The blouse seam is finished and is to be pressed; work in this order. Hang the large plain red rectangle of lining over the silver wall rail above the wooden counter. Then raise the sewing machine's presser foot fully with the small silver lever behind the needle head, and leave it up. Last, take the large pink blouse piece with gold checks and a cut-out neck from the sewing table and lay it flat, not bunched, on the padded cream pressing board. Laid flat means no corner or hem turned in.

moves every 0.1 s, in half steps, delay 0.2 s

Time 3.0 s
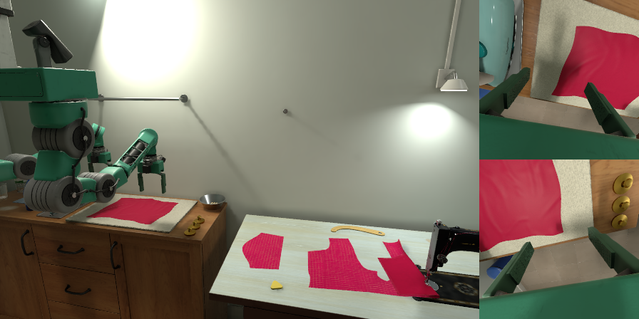C515 R394620562500600500597500477104e375581472 L312620608500600500597500477104e276577523

hold
R497504499 L501504494
R494510499500498500477 L503510486500502500477
R490522495500496500500 L506522468500506500500
R483534492500492500460 L509534450500510500460
R476548489500490500460 L513548430500514500462
R470558486500490500460 L515558418500516500460
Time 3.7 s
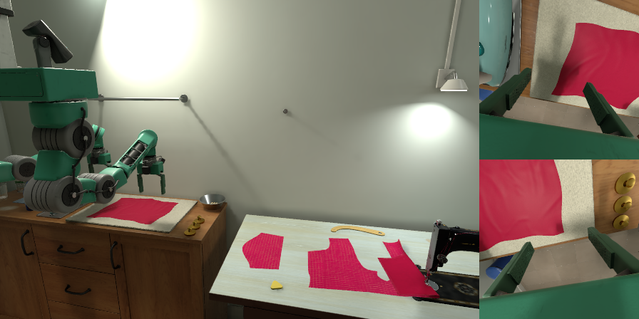C515 R393622562500600500598500478100e375582472 L313622605500600500597500476095e275579520

R468564487500490500460 L516566412500516500462
R471570488500490500465 L515570415498512501500
R475574490 L514574425498510501500
R479574492500496500500 L513576438
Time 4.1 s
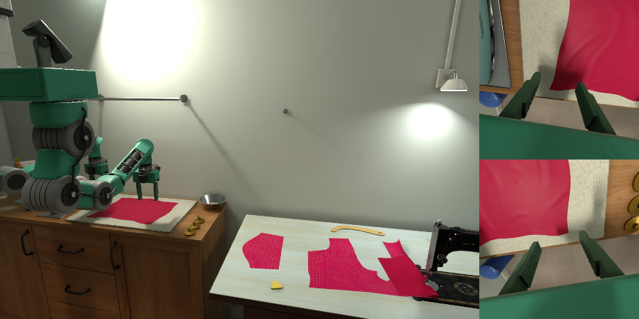C515 R387634559500600500599500486061e373589467 L316634588500600501594500465055e271590504

R484568493 L509570454
R489560497 L507560470
R494542499e499508491 L503542486
R498526501e499502494 L501528494
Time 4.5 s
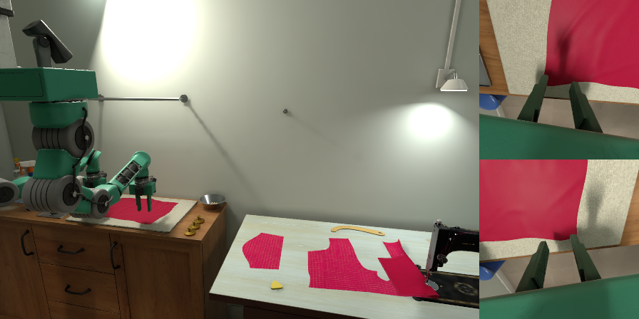C515 R383648557500600499599500488039e372594464 L318648576499600500592500462039e268596496

R500512500 L502514499
R500506500
hold
hold
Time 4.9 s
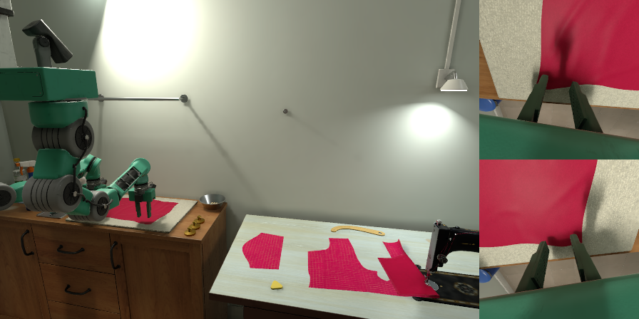C515 R382653557500600500599500489039e372594464 L318653575500600500593500462039e268597495

hold
R500502500 L500502500
R500506500 L500508500
R500510500 L500512500
R500512500 L500514500
R500514500 L500512500
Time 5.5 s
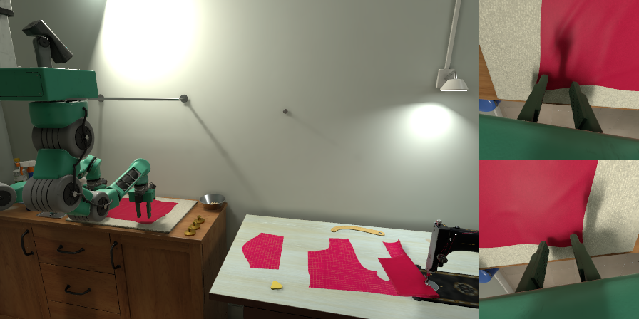C515 R382654557500600500599500488039e372594463 L318654575500600500593500462039e268598496

R500514500 L500512500
R500514500 L500512500
R500512500 L499514498
R500512500 L499514498
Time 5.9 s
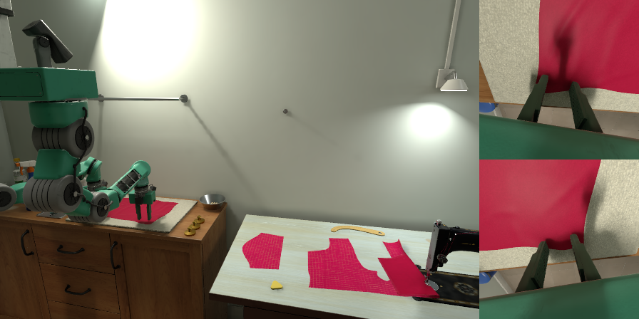C515 R382656557500600500599500489039e372595463 L318656575500600500592500462039e268598496

R500512500 L500514500
R500514500 L500512500
R500512500 L500512500
R500498500 L500500500
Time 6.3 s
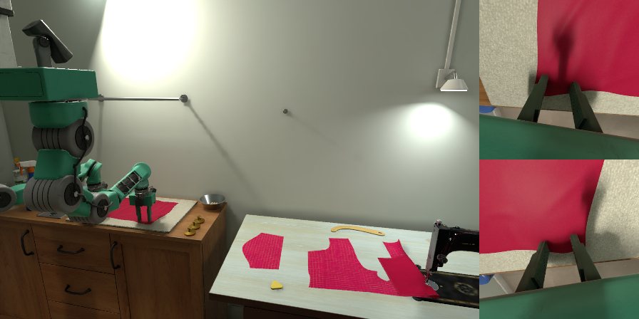C515 R382659557500600500599500488039e372596463 L318659575500600500593500462039e268599495

hold
hold
hold
hold
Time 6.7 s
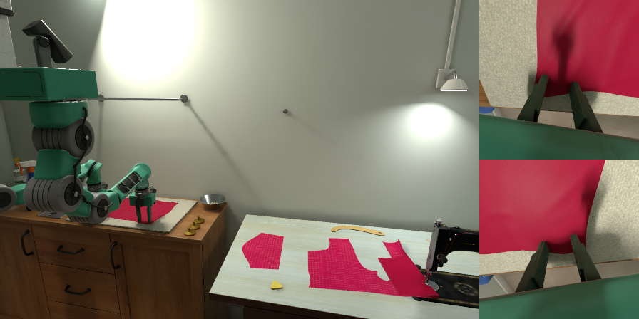C515 R382659557500600500599500488039e372596464 L318659575500600500592500462039e268599495

hold
R497506499500500500490 L502506499500500500490
R493512500500500500474 L506512499500500500490
R489512502 L510514496500500500490
R488514500500500500490 L511516495
R491514501500500500490 L508516495500500500490
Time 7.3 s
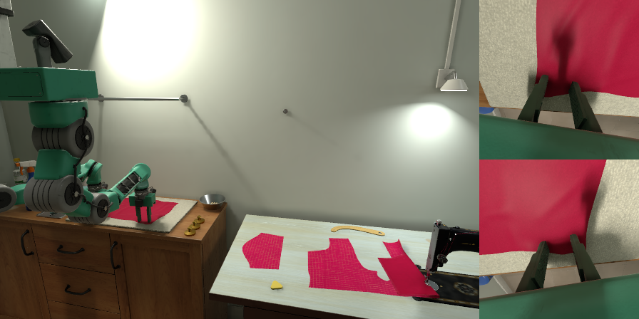C515 R382659558500600500599500488037e372596464 L319659575500600500592500462038e268599495

R493512500500500500490 L508516495500500500490
R496510498500500500492 L506516494500500500490
R496510498500500500493 L501514497500500500491
R498512497500500500491 L498512497500500500493
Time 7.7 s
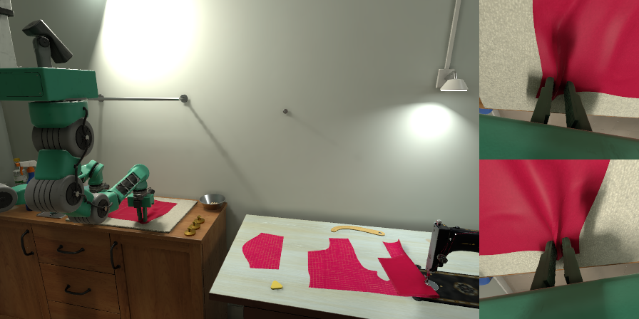C515 R380660558500600500599500489016e372596464 L321660575500600500592500462016e269599496

R500510496500500500494 L496510498500500500495
hold
hold
hold
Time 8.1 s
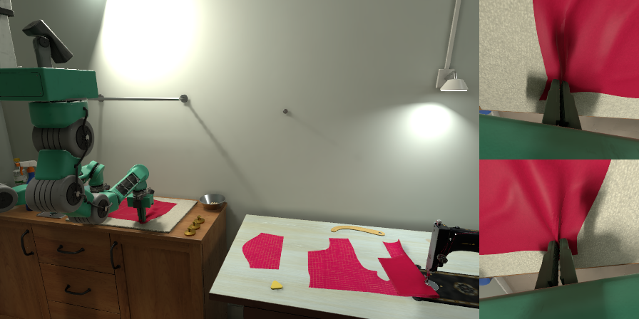C515 R379661559500600501599500489006e372596464 L322661575501600500592500462002e269599496

hold
hold
hold
R502506496499500498495
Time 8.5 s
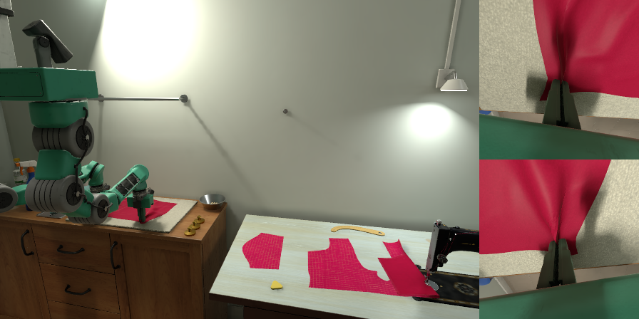C515 R379661559500600501599501489003e372597464 L321661575501600500592499462002e269599496

R502502496 L498504497
R504490495e500484500 L498492497e500484500
R504472495e500466500 L496474498e500466500
R503452498e501450502 L497452499e500452500
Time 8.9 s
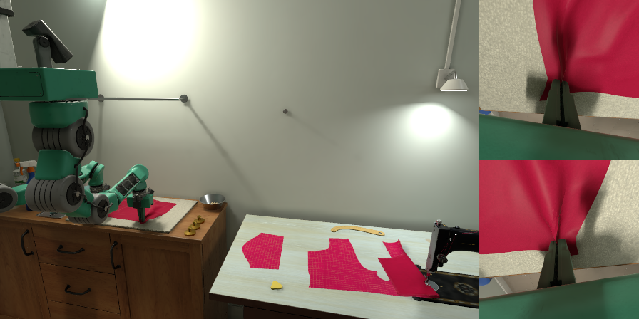C515 R379661559500600501599500489002e372596464 L322661575501600500592499462002e269599496

R503442501e501448502 L497440502e500450500
R503440501e501448502 L497440502e500448500
R503446501e501448502 L497446502e501448502
R503452501e501450502 L497452502e501450502
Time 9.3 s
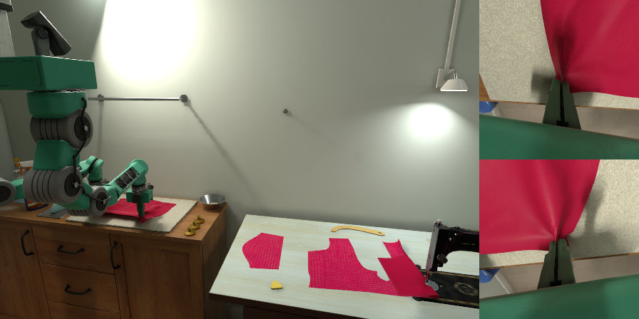C515 R379653558500600500599500489002e372589463 L322653574501600500592499462002e269592495

R503456501e501452502 L497456502e500452500
R504466500e500456500 L497466502e500454500
R503482498
hold
